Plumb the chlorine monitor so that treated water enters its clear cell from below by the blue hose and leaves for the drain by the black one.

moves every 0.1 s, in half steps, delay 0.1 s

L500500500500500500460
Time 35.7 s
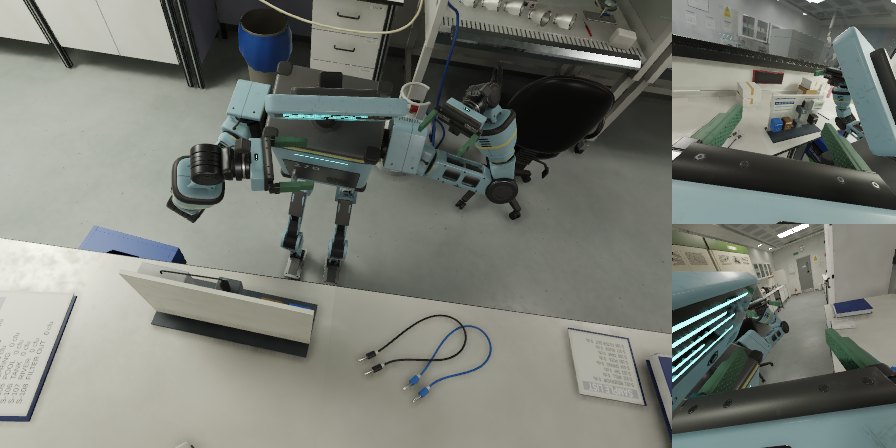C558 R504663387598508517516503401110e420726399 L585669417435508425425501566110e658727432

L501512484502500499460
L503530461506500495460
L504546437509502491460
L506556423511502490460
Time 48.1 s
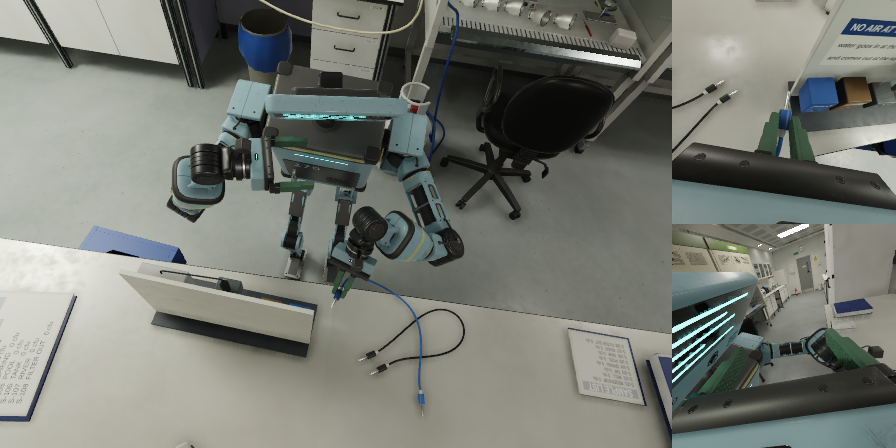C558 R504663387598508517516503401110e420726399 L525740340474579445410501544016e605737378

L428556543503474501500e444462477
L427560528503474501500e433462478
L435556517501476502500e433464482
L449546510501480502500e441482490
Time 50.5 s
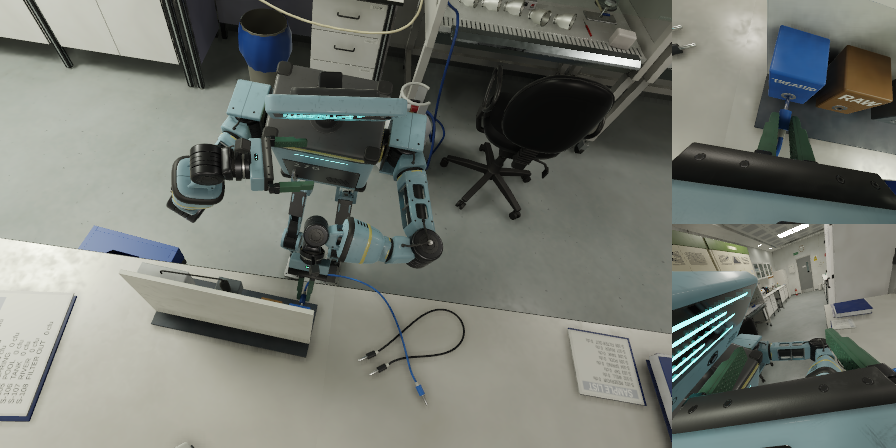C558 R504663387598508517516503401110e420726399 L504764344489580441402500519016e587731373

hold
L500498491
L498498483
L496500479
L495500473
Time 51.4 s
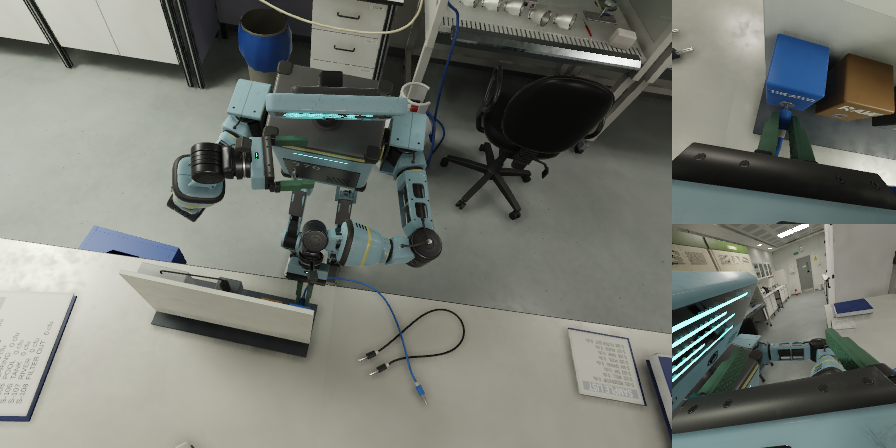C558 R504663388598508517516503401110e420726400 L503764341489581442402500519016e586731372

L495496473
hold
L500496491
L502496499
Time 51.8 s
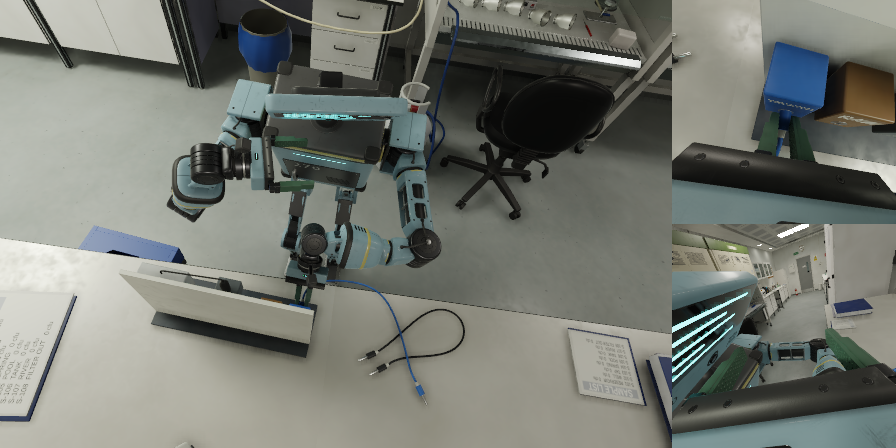C558 R504663387598508517516503401110e420726399 L503764338489581442402500519016e585731372

L501496502
L501496506
hold
hold
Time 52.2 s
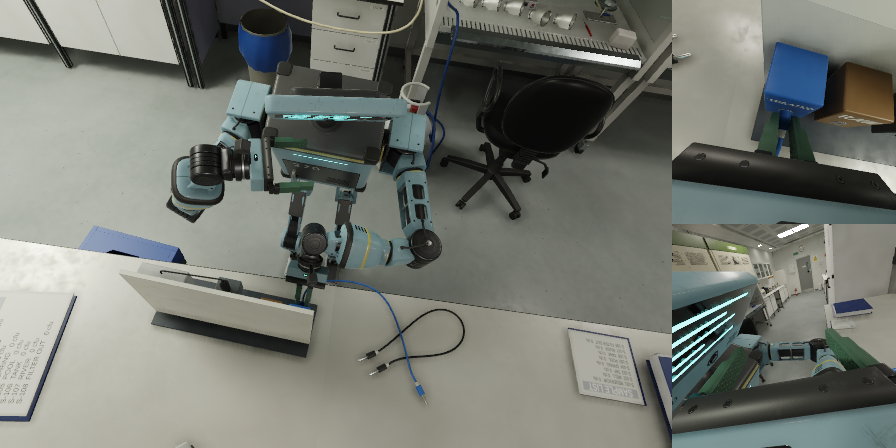C558 R504663386598508517516503401110e420726399 L503764338489580441402500519016e586731372

R484512499502508504500 L501498506500500500517
R467526497506518508500 L502494508
R453536495510526511500 L504474521
R445544492511530512500 L509456531
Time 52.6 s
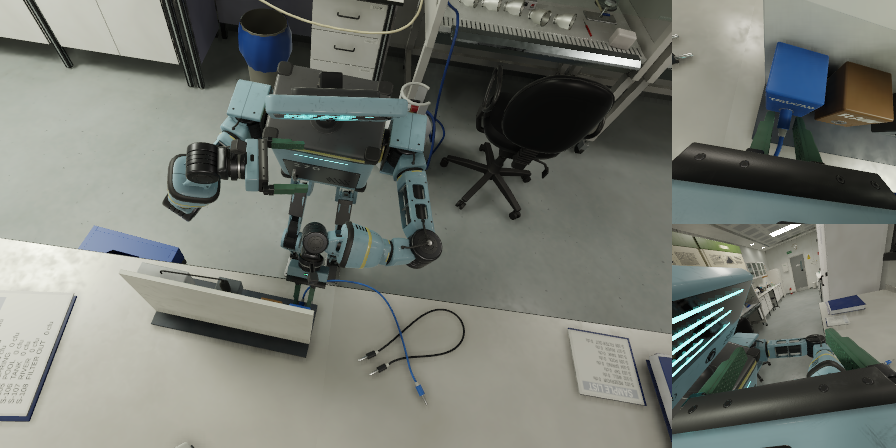C558 R500666386599510510510505401110e415727402 L503764339489579440402500519032e586731372

R439546490511530512500 L528452537500496500500e517470498
R439548490510532515500 L549458536502492499500
R442546491510532515500 L572480504502488499500
R442546491512530514500 L586502470500486500500
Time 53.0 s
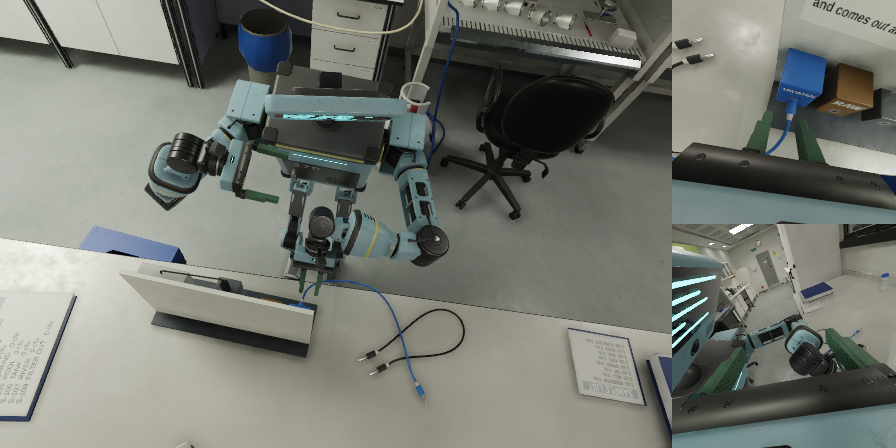C558 R487676384597520488485513402110e400730413 L509754346490579440401500516033e590725372

R441548490512530514500 L588514449500484500500
R439548490512532514500 L585516441500484500500
R437546491509532513500 L579516440500486500500
R436546494509530513500 L579514440500486500500
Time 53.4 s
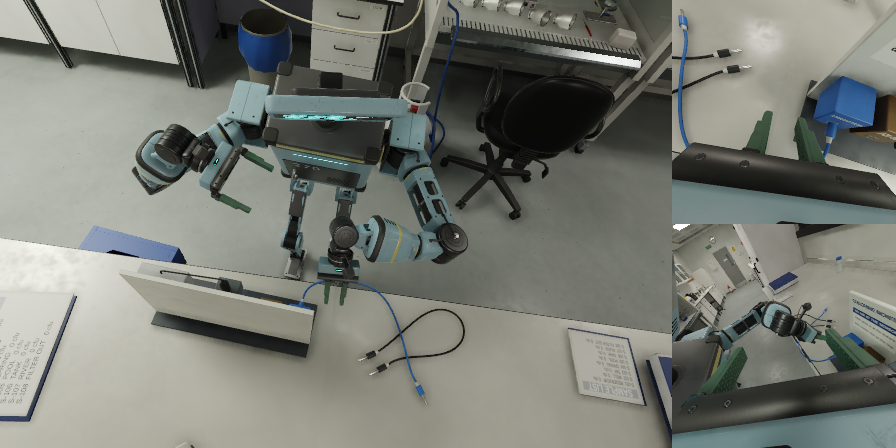C558 R472688382587534465457519412110e385731430 L530756335498579439400500503033e608727377

R436548494512530514500 L581514439500484500500e547498521
R437548491512532514500 L581514439500484500500
R436548492512532514500 L579514440500486500500
R436548494512532514500 L580516442500486500500
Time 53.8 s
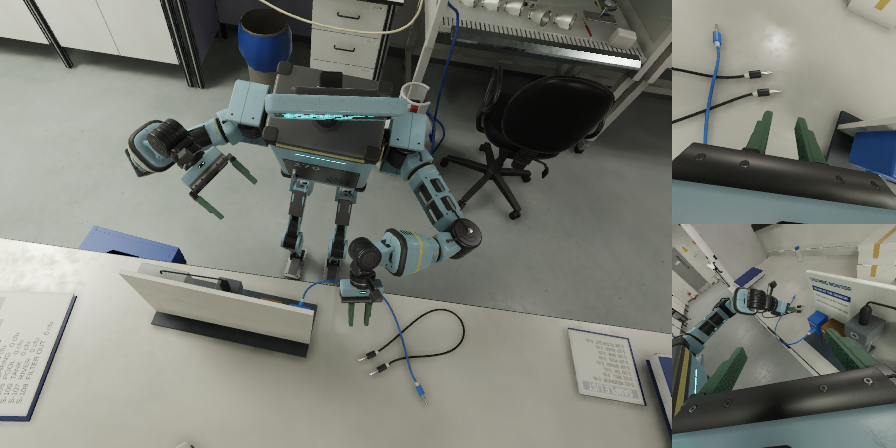C558 R458699381573545449436520426110e377730444 L548759321505580440400500492033e617728382

R436546494512532514500 L579514440497486499500
R435546495512530514500 L579514440497486499500
R435548495512530514500 L579514440500486500500
R435548495510532515500 L579514440500486500500
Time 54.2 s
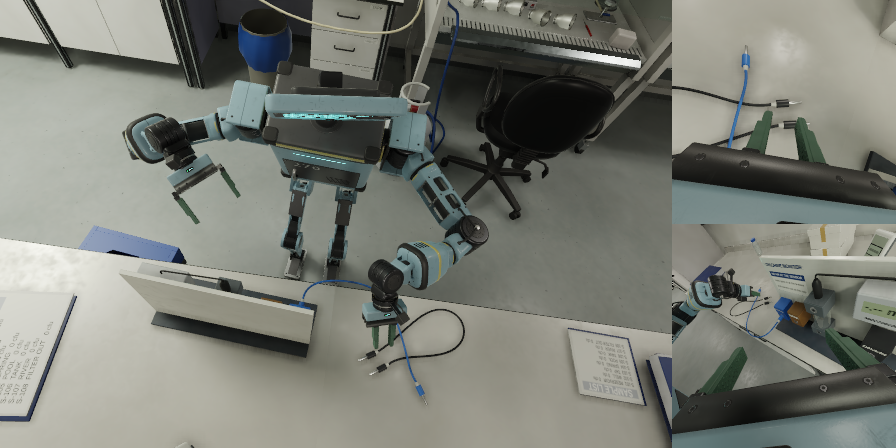C558 R446708380556556439420518443110e374728454 L563763310511579440402500482033e622729384

R435548495510532515500 L580514442500486500500e509496504
R434546498511532512500 L578514442498486501500e505494502
R434546498511532512500 L566510449498488501500
R434546498512532514500 L553508460500490500500
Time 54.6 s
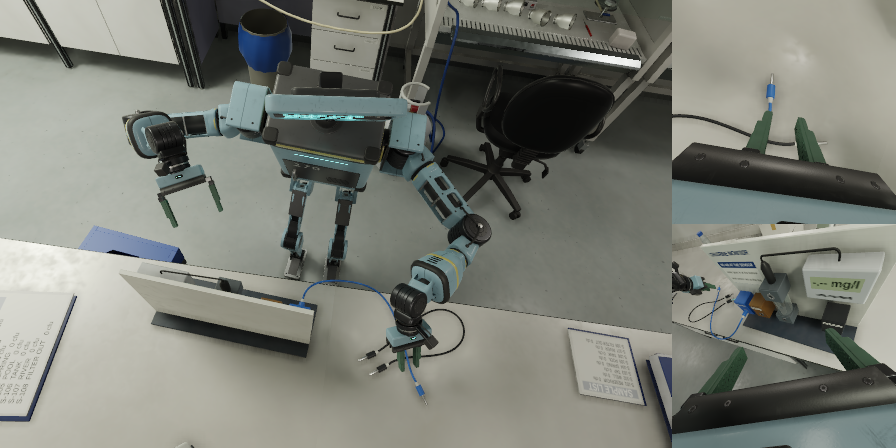C558 R431718379534566433407513465110e371725465 L581766296517580442404500472033e623728385

R432546499512532514500 L529504477499494498500
R435544499511530512500
R444540499508526512500
R455530500507522510500
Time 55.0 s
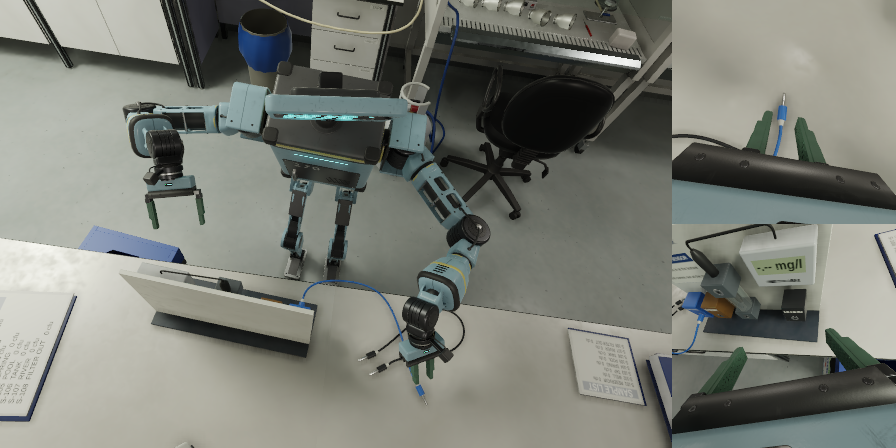C558 R415729379509575434400504491110e370722473 L588767291520579442405500467033e622728385

R476518501505512506500
hold
hold
R500498500
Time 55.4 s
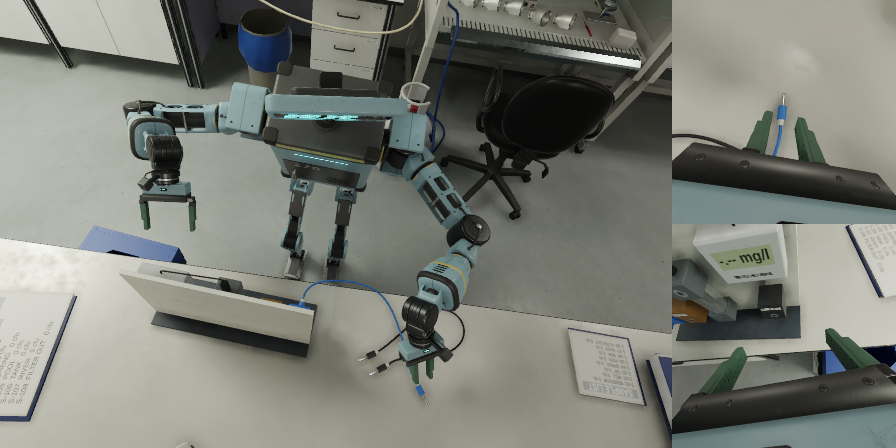C558 R410733379501577436400500499110e370722473 L588767291520579442406500467033e622728385

L502504499
L504524491500494500500
L505546484500488500500
L504550482501488502500
L505544484
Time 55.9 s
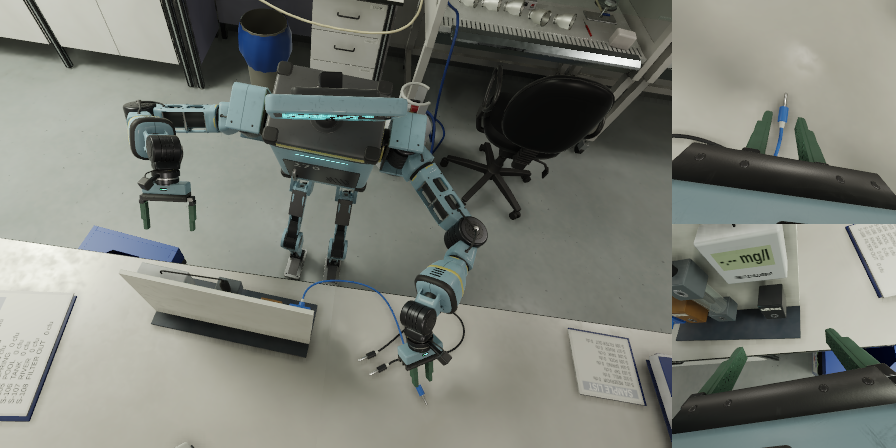C558 R410733379501577436400500499110e370722473 L589772289523579443407500463033e620730384

L506536486500496500500
L505530488
L503518492
hold
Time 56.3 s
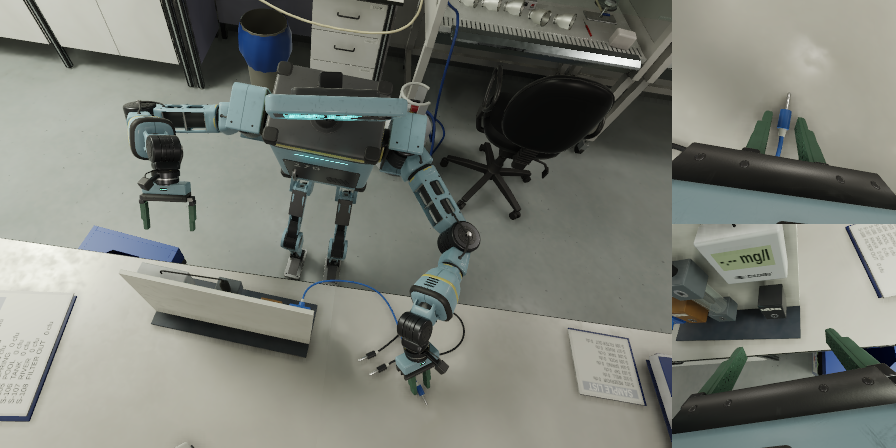C558 R410733379501577436400500499110e370722473 L590780286525580445409500460033e617734382

hold
hold
hold
L500500500500500500468
hold
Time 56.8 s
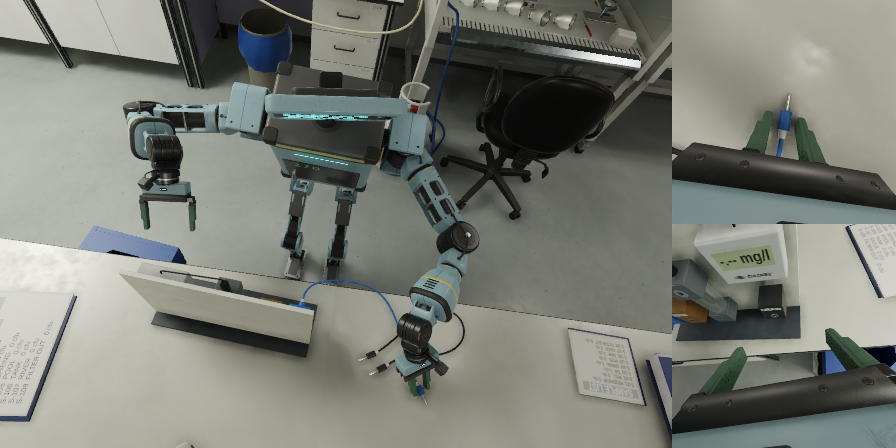C558 R410733379501577436400500499110e370722473 L590781285525579444408500460026e616734382

hold
hold
L500490500
L500474500
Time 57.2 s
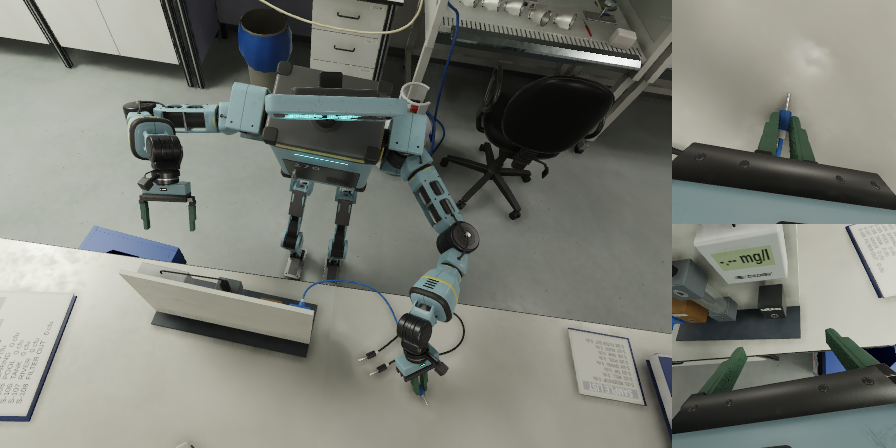C558 R410733379501577436400500499110e370722473 L590781285525580445408500460015e616734382

L500462500
L501460502
L501470502
L500484500
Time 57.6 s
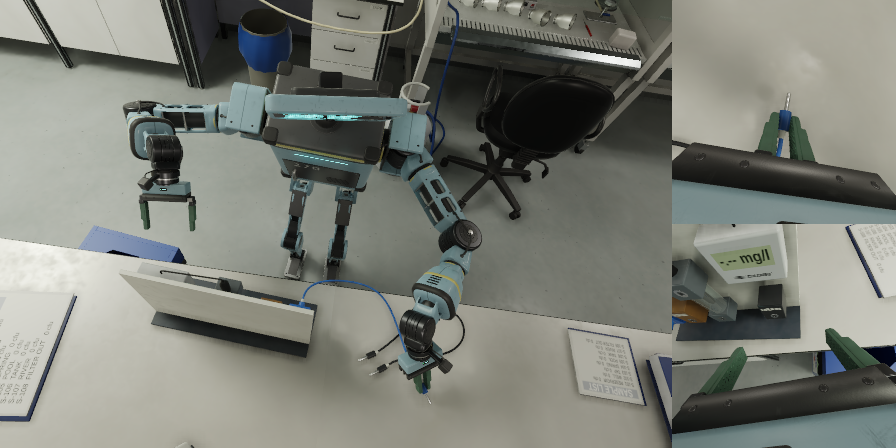C558 R410733379501577436400500499110e370722473 L590773285525579444409500460015e617731382

hold
hold
hold
L479494520500504500500
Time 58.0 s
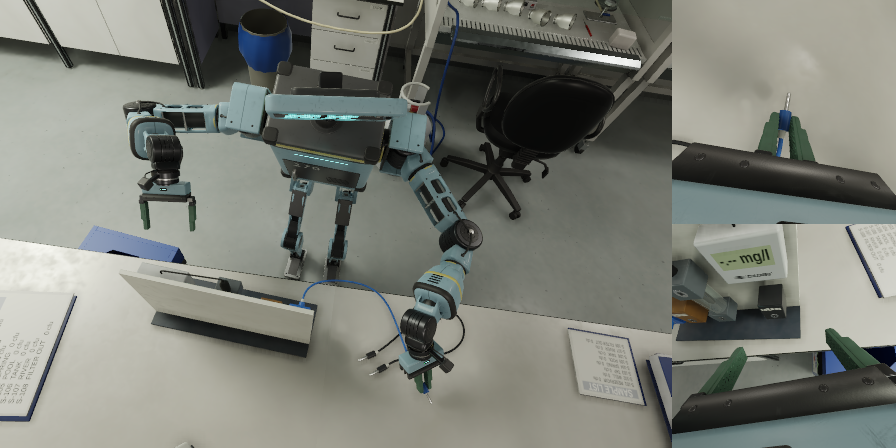C558 R410733379501577436400500499110e370722473 L590772285525579445409500460015e617731382

L455488543500508500500
L440484559499510498500
L430482569500510500500
L425482574500510500500e509492504
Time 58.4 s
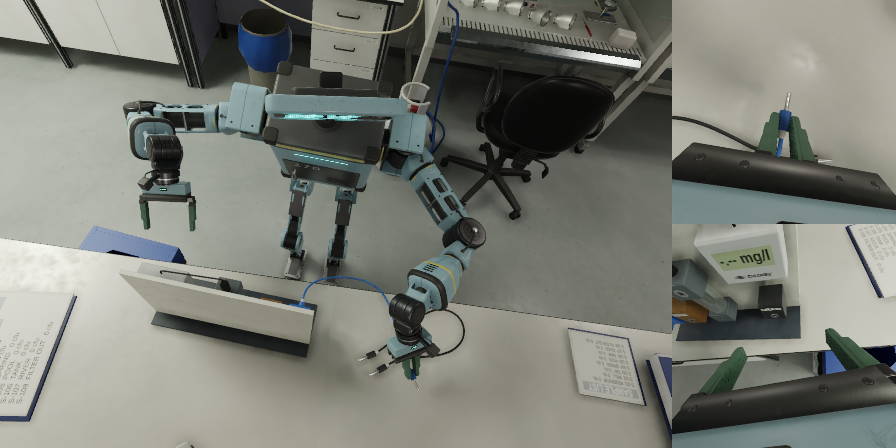C558 R410733379501577436400500499110e370722473 L580769295521579442406500465015e620731383

L423480575500512500500
L423480575503512501500
L423482575503512501500
L423480573502512499500
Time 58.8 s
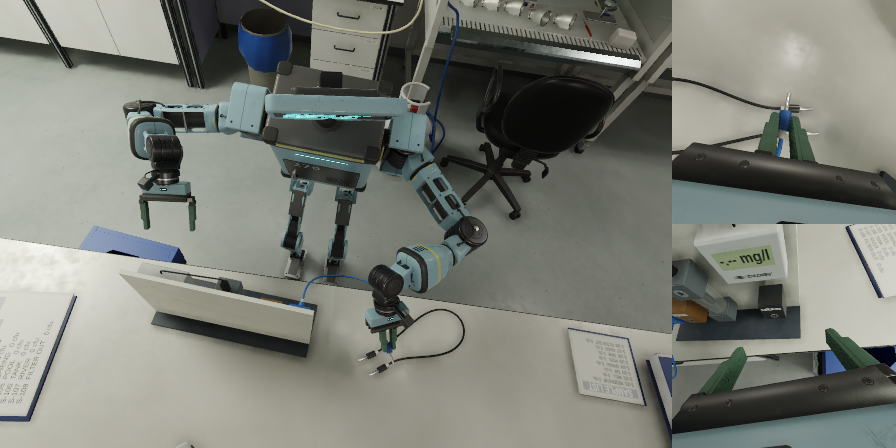C558 R410733379501577436400500499110e370722473 L561764314515579441403500475015e620730383

L423480573500512500500
L423480575500512500500e469492482
L423480575502512499500e462490479
L423478575502510499500e452492477
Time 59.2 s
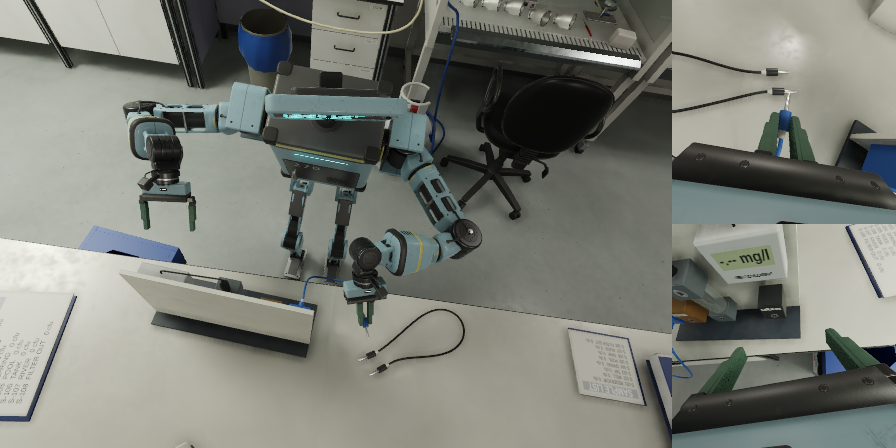C558 R410733379501577436400500499110e370722473 L546760328511579439402500483015e616729381

L423480573500510500500e450480476
L418482568501512502500e443454475
L414486564503512501500e438436475
L409486555502512499500e424436478
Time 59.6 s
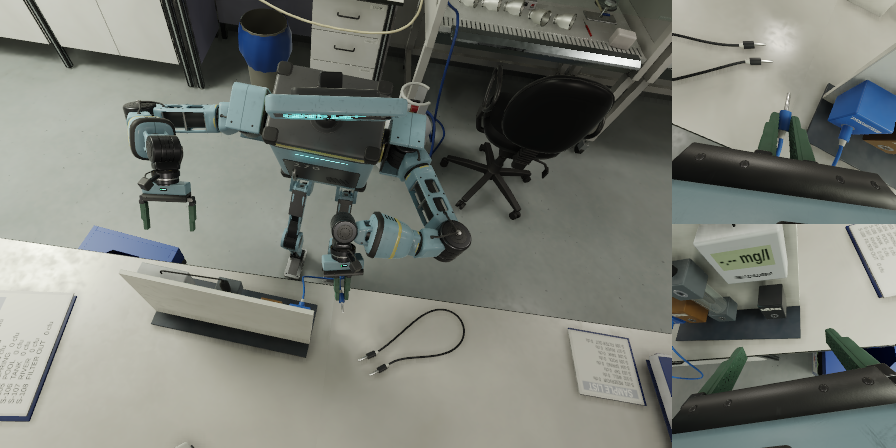C558 R410733379501577436400500499110e370722473 L526755346505579439400500492015e601720374

L404490546502512499500e415444482
L399494535500512500500e409462488
L395498526500512500500e404484492
L394498520501514502500e405496499
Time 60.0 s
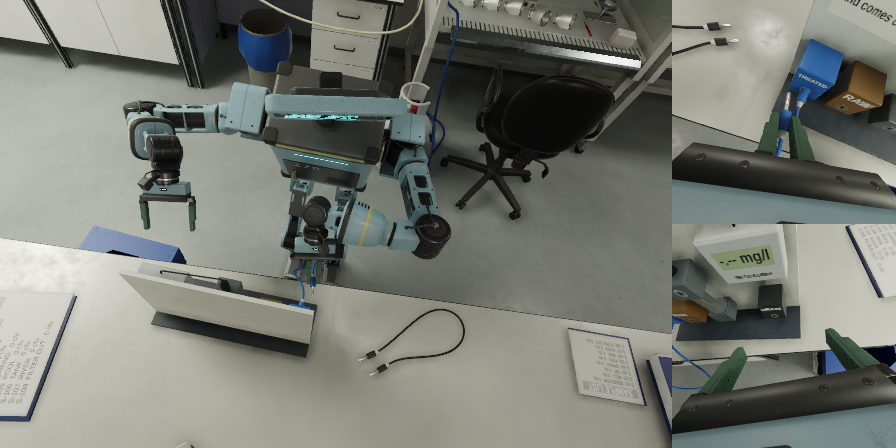C558 R410732379501577436400500499110e370722472 L507754353500579439400500500015e586712372

L393502518501514502500e408500504
L394502516498512501500
L395508513500512500500
L393512509500512500500
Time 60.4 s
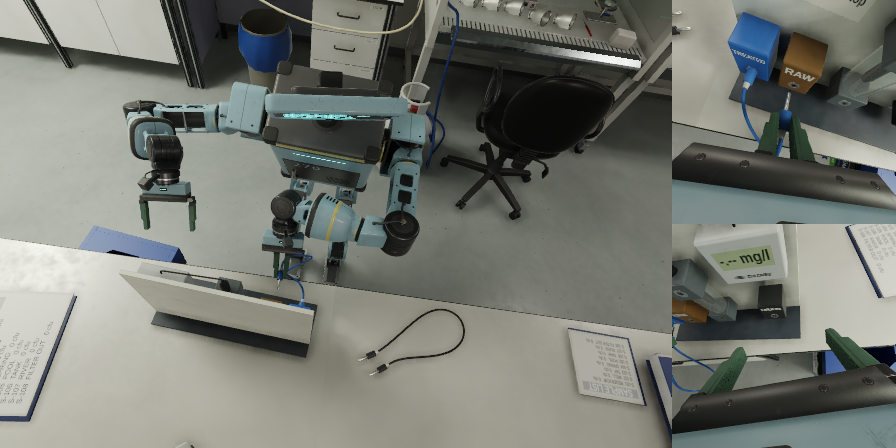C558 R410733379501577436400500499110e370722473 L481755358494579439401501510015e559711374

L395516506499512503500
L411516500499510503500
L429516498500508500500
L461510497500506500500
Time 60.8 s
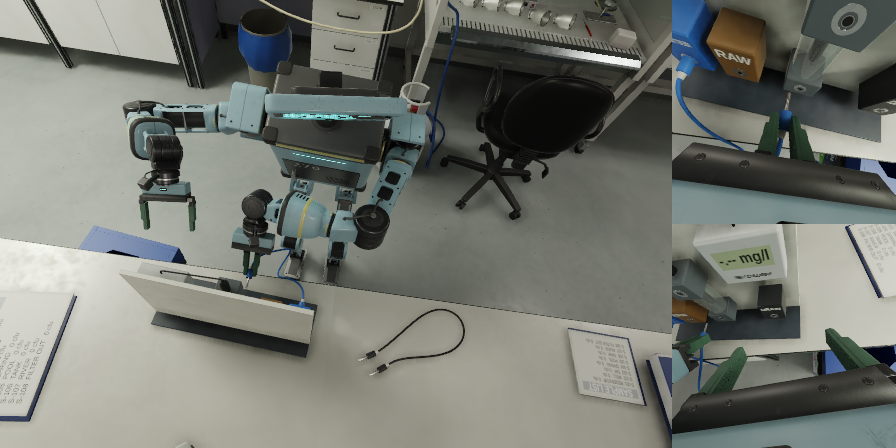C558 R410733379501577436400500499110e370722473 L463758358490579440401500517015e546713378

hold
L502500499
hold
hold
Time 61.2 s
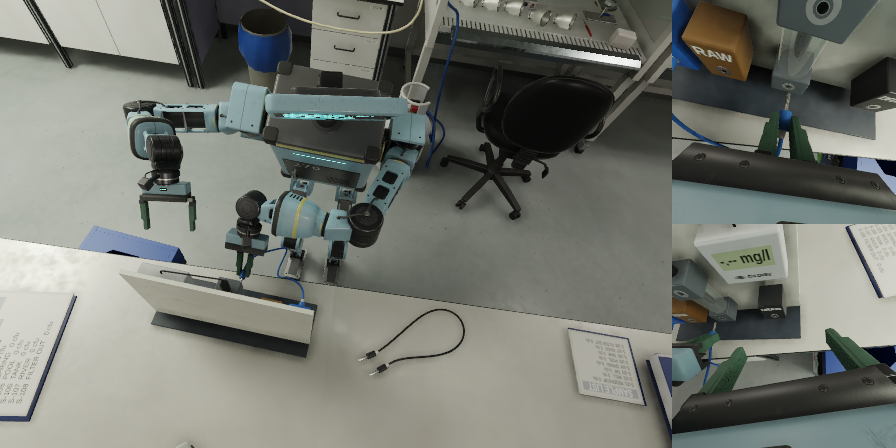C558 R410732379501577436400500499110e370722473 L459759358489579440402500519015e542714379

hold
hold
L501518493
L500534487
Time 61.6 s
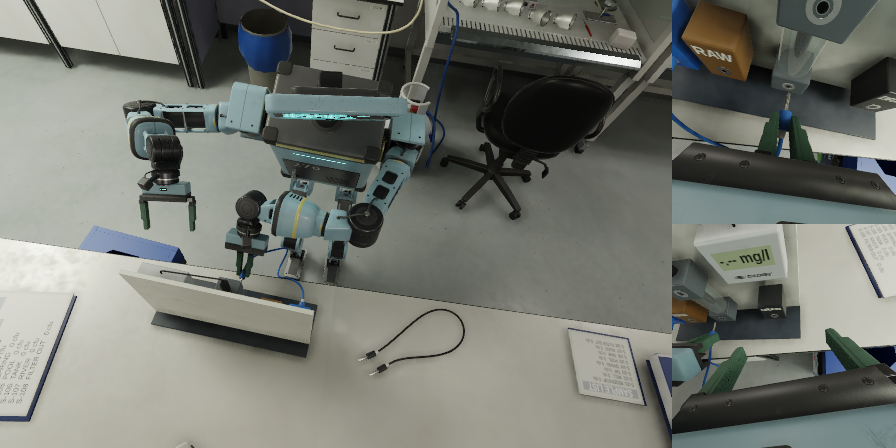C558 R410732379501577436400500499110e370722473 L459759358489579440402500519015e542714379

L499530485
L497516486
L498506483
L496502484
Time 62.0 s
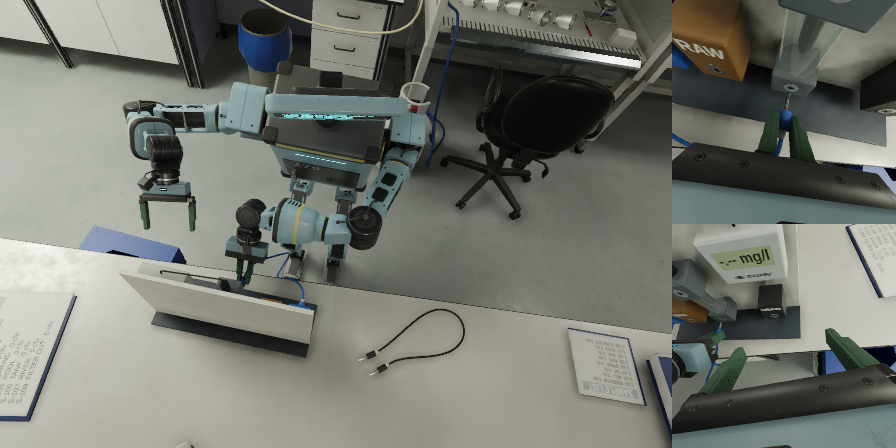C558 R410733379501577436400500499110e370722473 L459765354489579440402500518015e542717379

L497500486
L498500487
L498500487
hold
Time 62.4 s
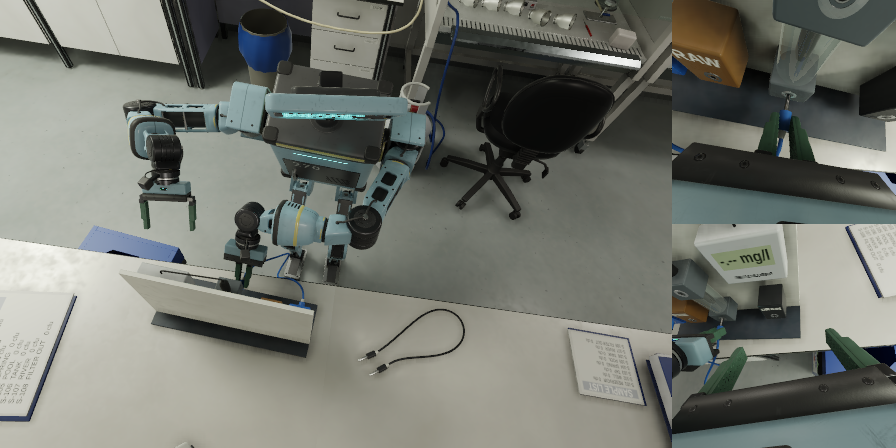C558 R410732379501577436400500499110e370722473 L458764352488579440402500519015e542717379

L501502497500498500500
hold
hold
L500500491
L498500483
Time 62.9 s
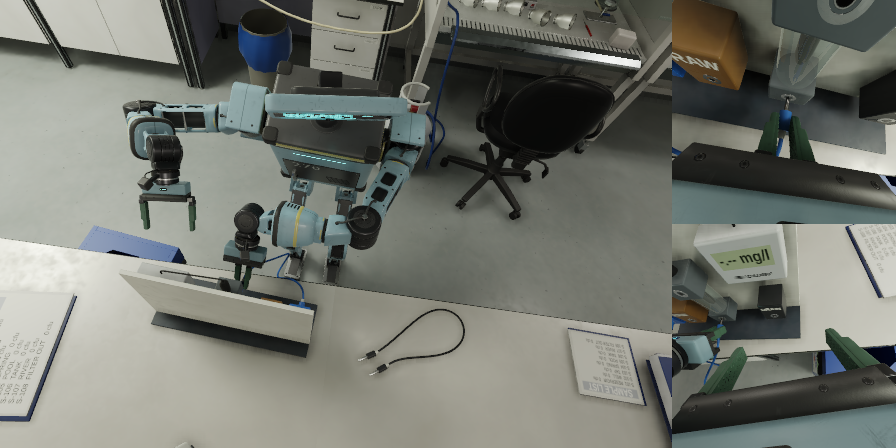C558 R410733379501577436400500499110e370722473 L458764351489579440402500518015e542717380

L498502479
L496502470
L495502464
L494502456
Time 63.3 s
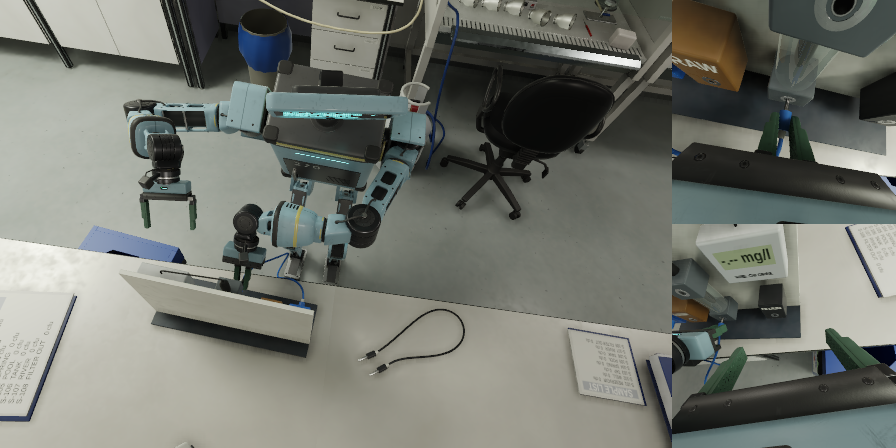C558 R411732380501576435400500499110e371722473 L458764351489580441402500518015e541718380

L494502452
L494500452
L495500464
L497498472
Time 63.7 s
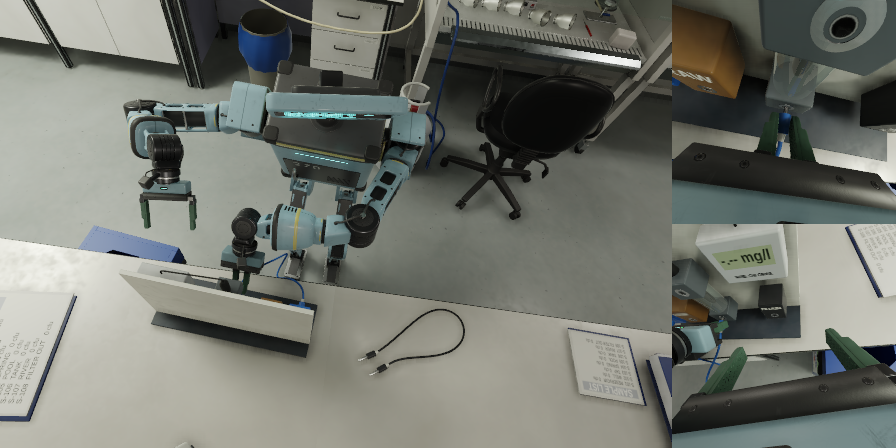C558 R410732380501576436400500499110e370722473 L457765347490581442402501518016e540718380

L500498487
L502496499
L503496505
L504496507
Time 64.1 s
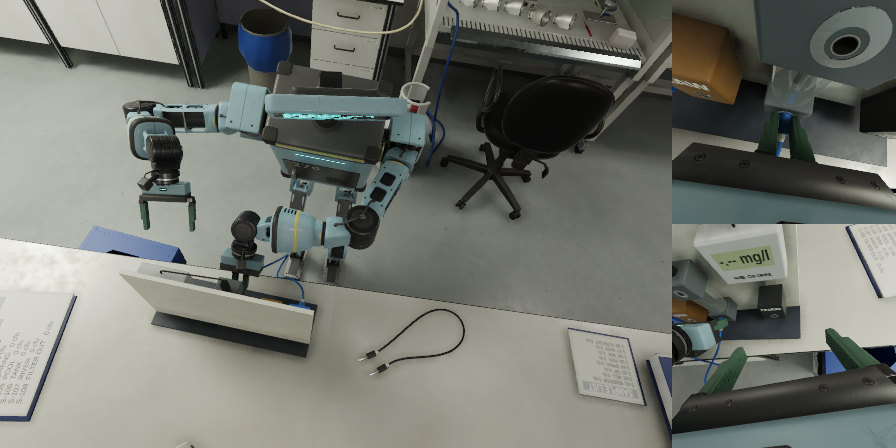C558 R410733379501577436400500499110e370722473 L457765346489580441402500518016e541718380

hold
hold
R507472483494506501460 L504496507500500500516
R513444464487510500460 L505492511
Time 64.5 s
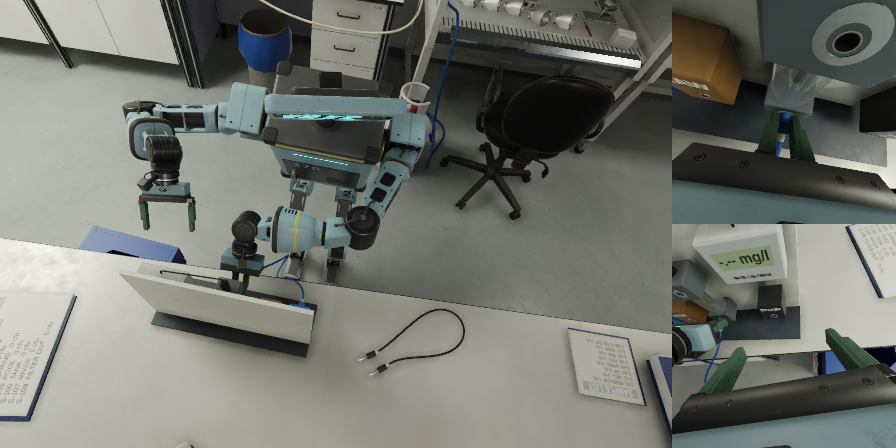C558 R410733379501577436400500499110e370722473 L457765346488579440402500519016e541718380

R519426448483512502460 L508472521
R519416439481514503460 L514454527
R518410435479516502460 L537450528500506500500
R519410436479516502460 L565458523500514500500
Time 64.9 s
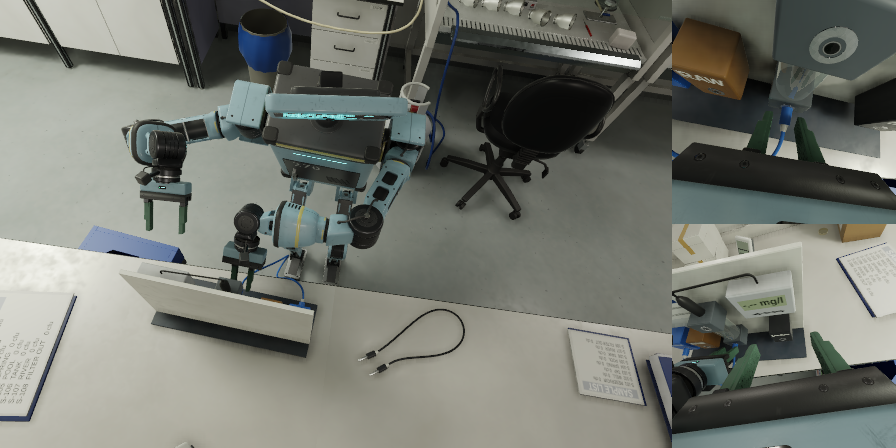C558 R414715366493567426400499509057e376726446 L460758351488579440402500519032e546713378

R520420447480514501470 L589474507500520500500e603480468
R517436458483510502500 L598492495502522499500
R506464477490506503500 L600502490502522499500
R501488493 L602502489499524498500
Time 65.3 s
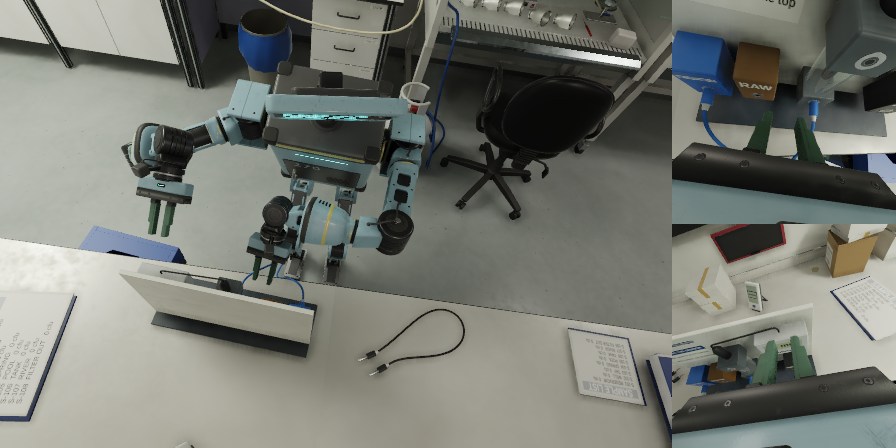C558 R417699355485556419402500518020e382722433 L479753351479579443406500534032e571712372

L603502491499524498500
L601502492502522499500e627506512
R500500500 L600504485502522499500e626504524
L599506479502524499500e620508533
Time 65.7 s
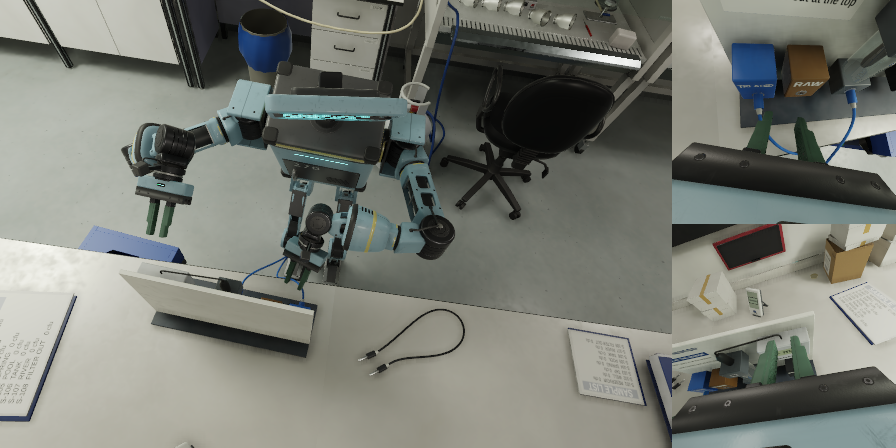C558 R417699355484556419402500519020e382722433 L499754350471579447412500548032e592713372

L596510472502524499500e617514542
L593514462500524500500e602516547
L585514450500524500500e586512546
L581518443500522500500
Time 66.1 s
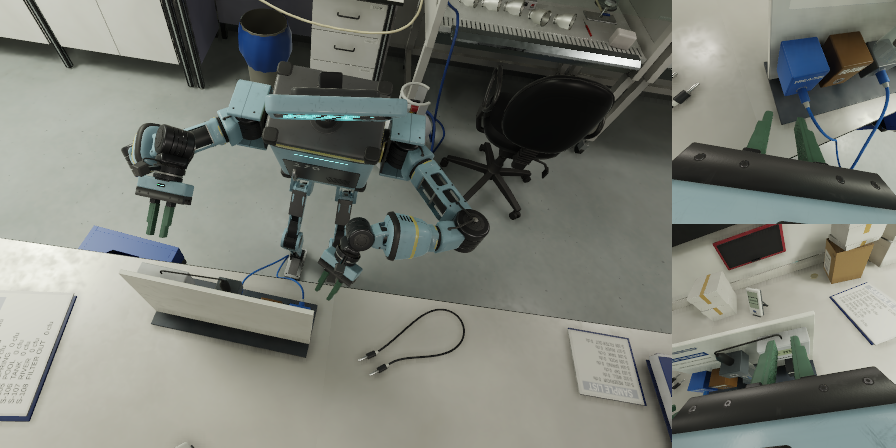C558 R417699355484556419402500519020e382722433 L520756343462580453423500563032e618715381

L578522441499522498500
L576518437499524498500
L576522437500524500500
L576522437500522500500
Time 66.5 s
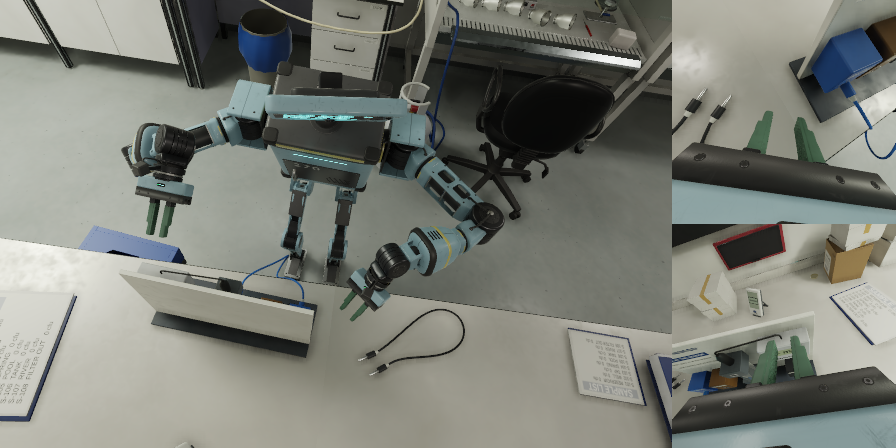C558 R417699355484556419402500519020e382722433 L538760330454580461435500576032e630719389

L574522438499522498500
L572520439499522498500
L563520448499520498500
L551514459499516498500
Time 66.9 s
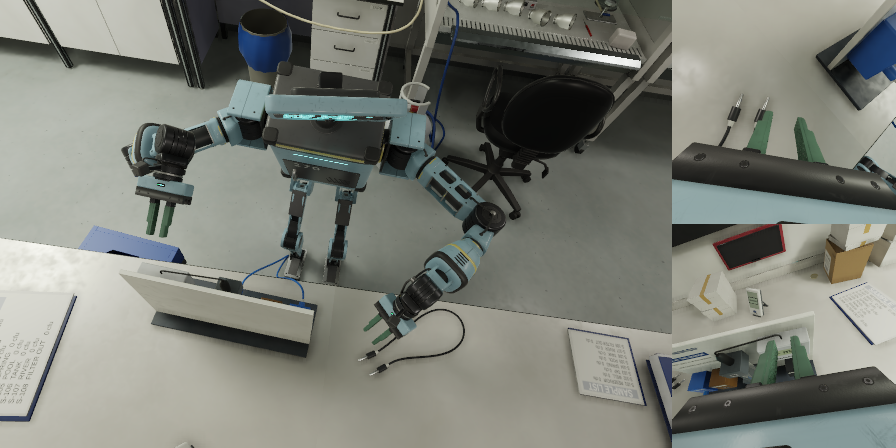C558 R417699355484556419402500519020e382722433 L554765316449580470449499586032e633723392

L529508477499510498500
hold
L500500500500500500500
Le500494500
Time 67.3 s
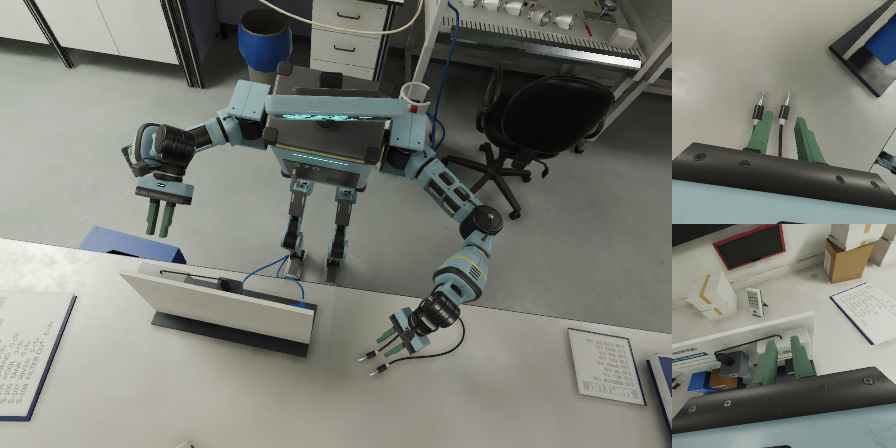C558 R417699355484556419402500519020e382722433 L561767311447580474456500590032e632724391

hold
hold
hold
hold
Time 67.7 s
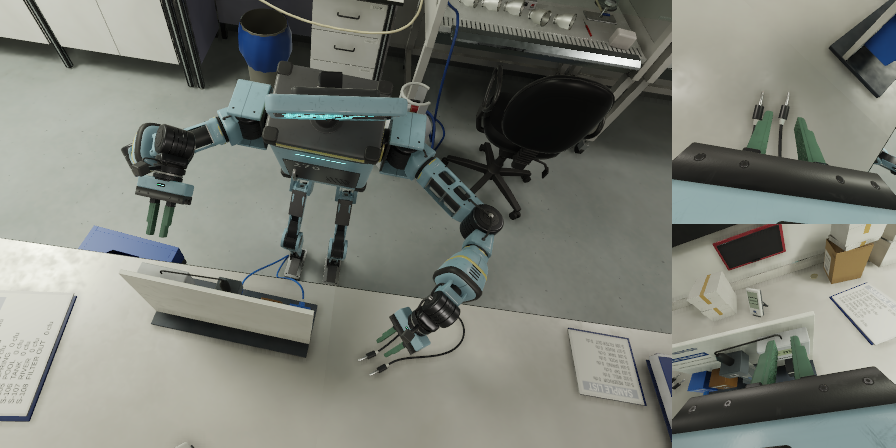C558 R417699355484556419402500519020e382722433 L561767311447580474455500590032e632723391

L492524497500502500500
L484546495500506500500
L481552494500506500500
L483542493
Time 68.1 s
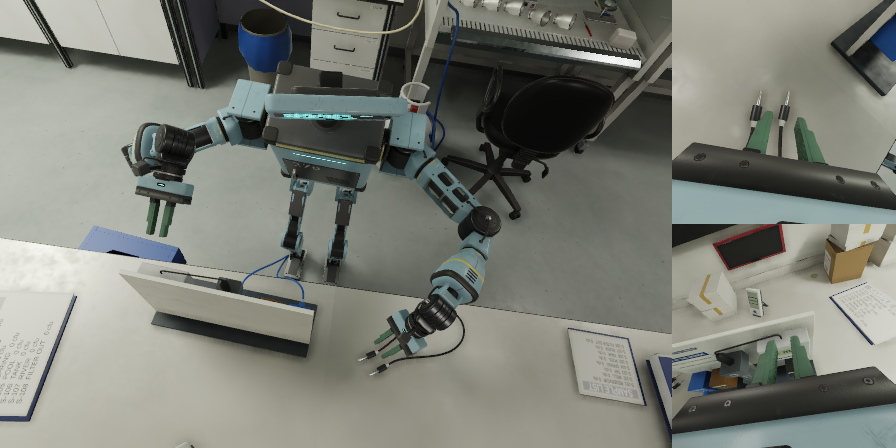C558 R417699355484556419402500519020e382722433 L559772310446580475457500590032e630726390

L484536495
L487530496
L494516496
L499504498500502500500
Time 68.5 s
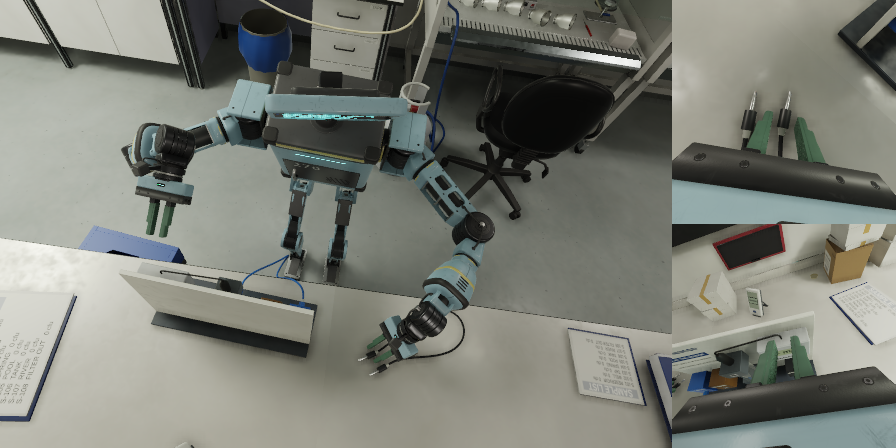C558 R417699355484556419402500519020e382722433 L556780309446580476459500591032e627729388

hold
hold
hold
L500500500500500500468
hold
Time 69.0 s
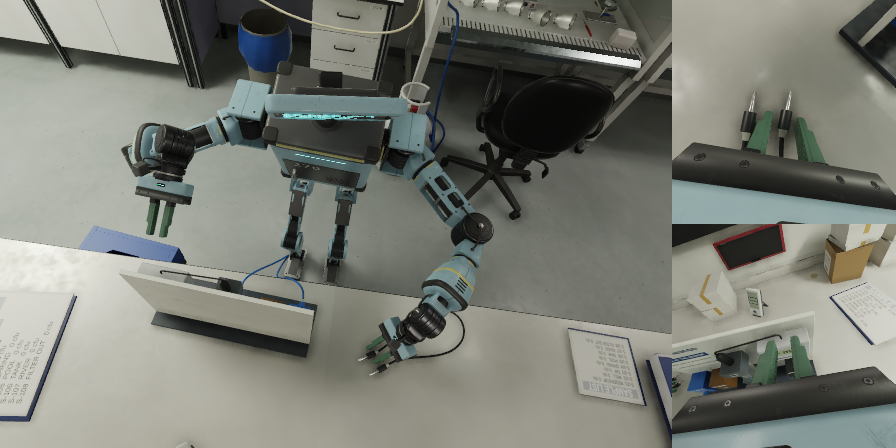C558 R417699355484556419402500519020e382722433 L556781309445580476459500591031e626730387

hold
hold
L500492500
L500474500
